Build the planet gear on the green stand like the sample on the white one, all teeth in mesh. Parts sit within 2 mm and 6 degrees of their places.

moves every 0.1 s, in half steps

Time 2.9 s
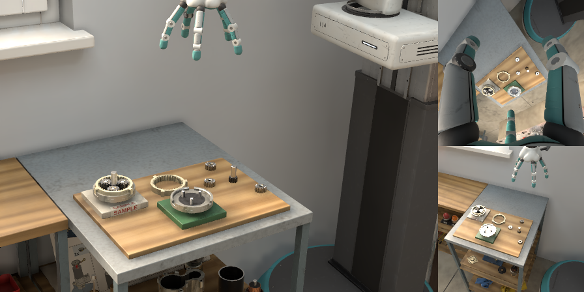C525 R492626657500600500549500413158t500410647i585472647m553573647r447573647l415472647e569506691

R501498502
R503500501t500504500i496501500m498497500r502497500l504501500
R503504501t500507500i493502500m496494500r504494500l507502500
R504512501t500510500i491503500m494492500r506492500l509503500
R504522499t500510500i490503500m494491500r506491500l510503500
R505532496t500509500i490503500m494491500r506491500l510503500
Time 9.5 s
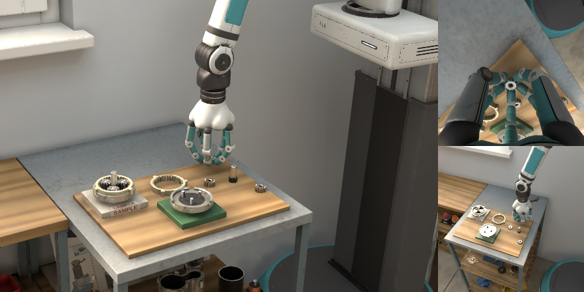C525 R499691642500600500543500410023t500480646i519494646m511515646r489515646l481494646e536538665

R478430425500496500500
R471456394502492499500
R466482374500492500500
R463494367500492500500
R465496372500492500500
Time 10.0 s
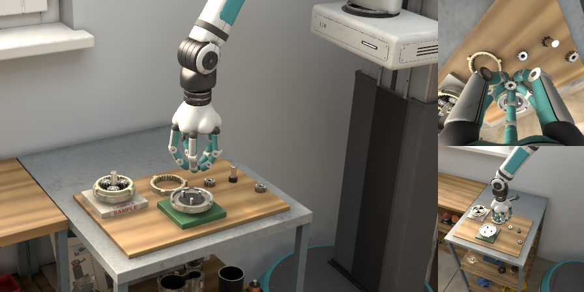C525 R490683611500600501549501413023t500480646i520494646m511515646r489516646l481494646e540541655

R468498384498494501500
R475502411498496501500
R486506448498496501500
R495506479
R499502496
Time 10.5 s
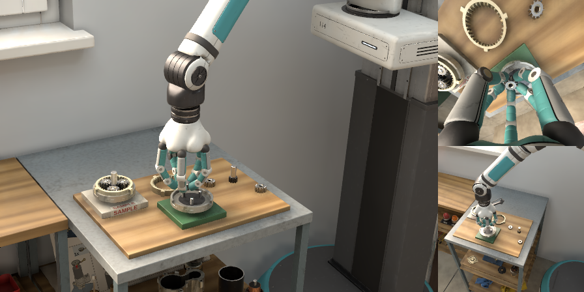C525 R486685593500600501552501414023t500480646i520494646m511515646r489516646l481494646e540553647

Ri496501499m500498499r500497499l504500498
hold
hold
R500498500499498503500
R500500500499496503500
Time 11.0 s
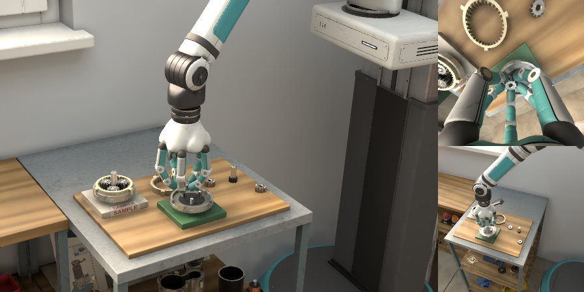C525 R486685593499600500552501415023t500480646i520493646m511516646r489515646l481493646e540553646

R500504500
R501506502
R501506502
R501504504
R501504504i496501498r502498499l503501499
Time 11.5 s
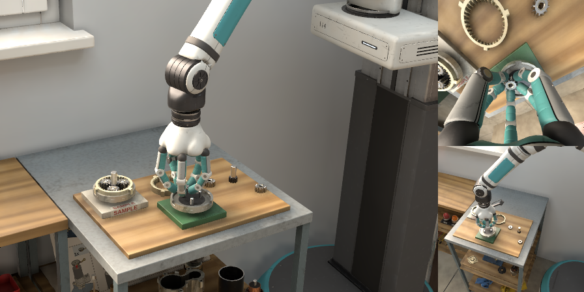C525 R486687593499600500553501415023t500480646i520493647m511515646r489515646l481493646e539554646

R501506502
hold
hold
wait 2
R501500504t500502499i497501498m500499500r501498499l502500499
R501502504t500501500i499500500r500499500l501500500
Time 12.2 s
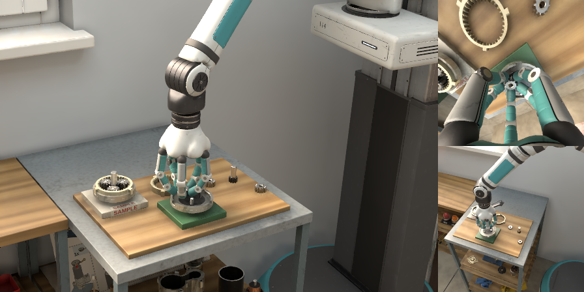C525 R486688593499600500553501415023t500480646i520493646m511515646r489516646l481493646e539555646

R499502504t500499500i501500500m500501500r500501500l499500500
R499500503
Rt500498500i501500500m501501500r499501500l499500500
Rt500499500
R501494502t500499500
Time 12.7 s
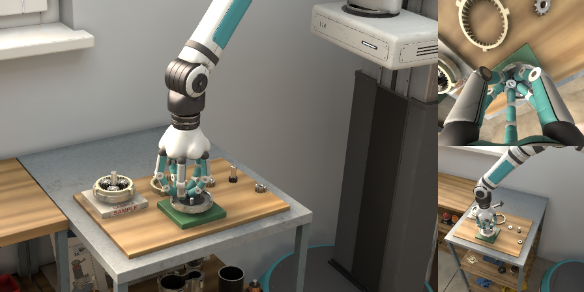C525 R485688593499600500553501415026t500479646i521493647m512517646r488517646l480493646e539555646

R501488504
R506478511500498500500r499501500l499500500
R511470524499494498500i501500500m501501500
R523476553499488498500t500499501r499502500l498500500
R537486580499482498500m501501500r499501500
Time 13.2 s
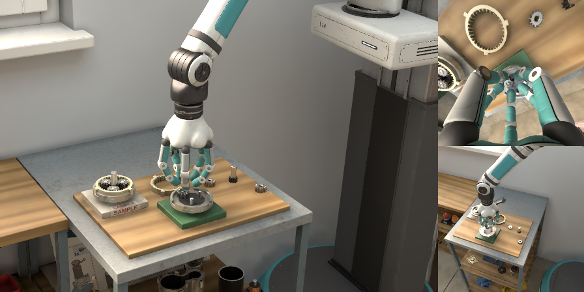C525 R488684599499600500557500418028t500478646i521493647m513517646r487518646l479493646e540548649

R545496598500478500500
R549506603500476500500
R542528589502478499500
R529544564502484499500m500501501
R516542534
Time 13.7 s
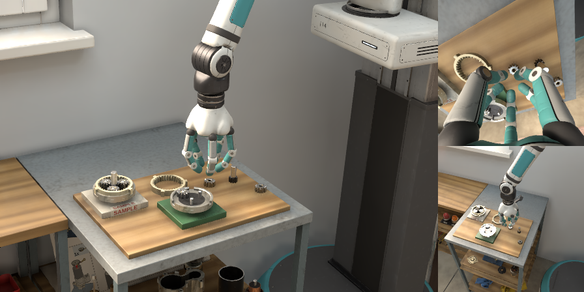C525 R499689622500600500572500430030t500477647i522493647m513518646r487518646l478493646e541539656

R507526514500498500500
R501510504
R501502504
hold
hold
R500504500t500499500i501499500m501501500r499501500l499499500
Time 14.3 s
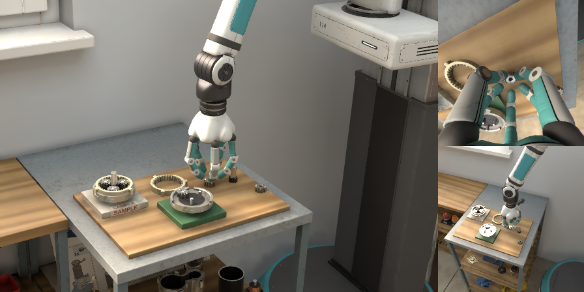C525 R500692623500600500572500431030t500477647i522493647m514519647r487518646l478493646e539541656

R500512500t500497500i503499500m502502500r498503500l497499500
R501518502
R501520502500498500500
R501518502
R501512502
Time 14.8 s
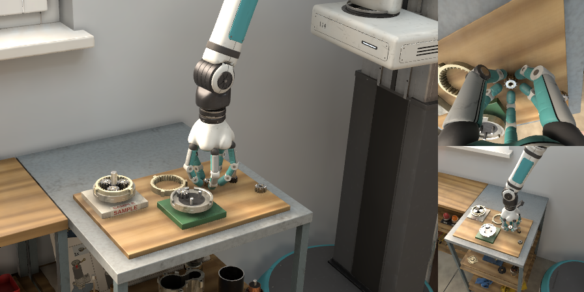C525 R500697623500600500573500432036t500474647i525492647m515521647r485521646l475492646e538545654

hold
hold
Rt500502500i498501500m498498500r501499500l501500500
Rt500506500i495502500m497496500r503496500l504501500
Rm496495500
Rt500506500i495501500m496495499r503496500l504501500
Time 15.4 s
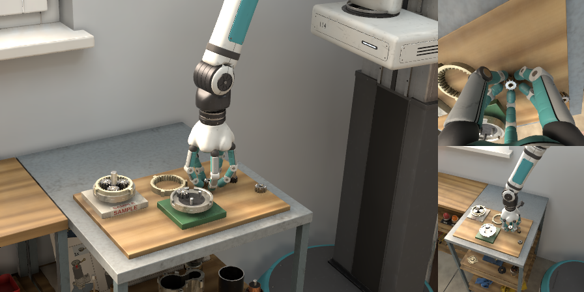C525 R500698623500600500573500432029t500478647i521493647m514519647r487519647l478493647e538546654

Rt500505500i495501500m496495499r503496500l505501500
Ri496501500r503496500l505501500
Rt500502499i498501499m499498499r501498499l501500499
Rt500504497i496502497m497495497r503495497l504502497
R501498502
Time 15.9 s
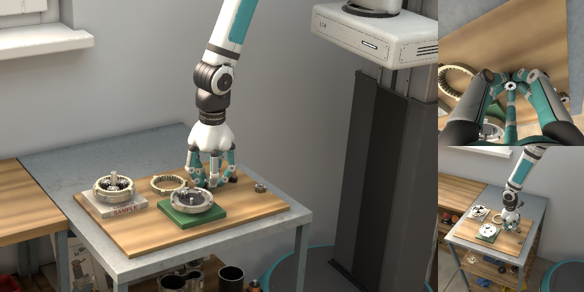C525 R500698623500600500573500432024t500481647i518494647m512516647r488517647l480493647e538546654

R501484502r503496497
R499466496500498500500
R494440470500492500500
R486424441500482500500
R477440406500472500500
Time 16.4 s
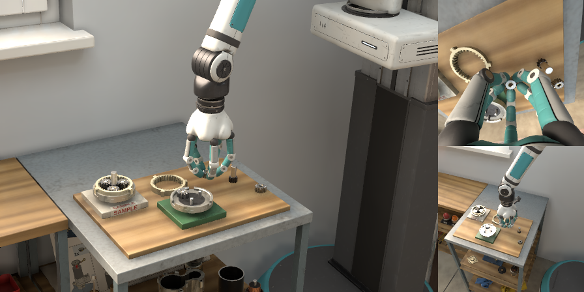C525 R498687616500600500577500437019t500483646i516495645m511514646r489515645l482494645e542540655

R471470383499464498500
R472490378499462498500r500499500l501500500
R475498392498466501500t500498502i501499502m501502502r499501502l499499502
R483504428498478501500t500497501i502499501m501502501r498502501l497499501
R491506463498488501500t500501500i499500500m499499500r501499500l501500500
